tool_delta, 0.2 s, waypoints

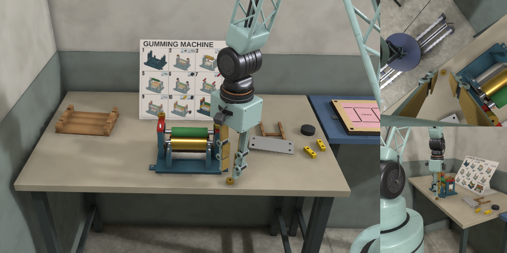R 127 740 917, 0 100 0, -67 0 74, 39. Base. Camera 1627, 0 55 84, 100 -1 0

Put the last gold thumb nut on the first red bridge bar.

R500500507500500491500 B500500500
